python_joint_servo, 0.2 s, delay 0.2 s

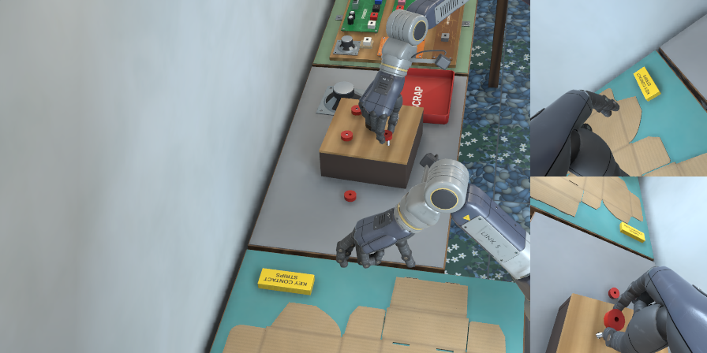R joints 37 93 -93 91 100 -51 -12, 509 -45 124, 0 -1 -100, 45 89 -1, 12, tips 15 28 124, 15 64 125, 6 45 63, -10 43 55, -22 42 51. L joints 61 56 -44 102 47 -98 8, 501 358 164, 0 0 -100, -100 0 0, 96, tips 15 12 123, 23 -106 124, 6 -106 125, -10 -40 66, -21 -39 60. Torso joints 511. Base. Camera 424 1342 1288, 19 -71 -67, -98 -17 -10
right.servo_j([0.641, 1.627, -1.618, 1.581, 1.749, -0.895, -0.209])
right.gripper.move(0.012)
right.move_thumb(0.015, 0.028, 0.124)
right.move_index(0.015, 0.064, 0.125)
right.move_middle(0.006, 0.045, 0.063)
right.move_ring(-0.010, 0.043, 0.055)
right.move_little(-0.022, 0.042, 0.051)
left.servo_j([1.062, 0.985, -0.766, 1.776, 0.826, -1.708, 0.140])
left.gripper.move(0.096)
left.move_thumb(0.015, 0.012, 0.123)
left.move_index(0.023, -0.106, 0.124)
left.move_middle(0.006, -0.106, 0.125)
left.move_ring(-0.010, -0.040, 0.066)
left.move_little(-0.021, -0.039, 0.060)
torso.move(0.511)
base.move(0.000, 0.000, 0.000)

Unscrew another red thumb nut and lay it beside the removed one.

right.servo_j([0.430, 1.678, -1.694, 1.657, 1.205, -0.952, 0.811])
right.gripper.move(0.000)
right.move_thumb(0.016, 0.041, 0.121)
right.move_index(0.017, 0.050, 0.121)
right.move_ring(-0.010, 0.044, 0.055)
left.servo_j([1.063, 0.983, -0.767, 1.776, 0.824, -1.707, 0.140])
left.move_ring(-0.010, -0.040, 0.067)
left.move_little(-0.022, -0.039, 0.060)
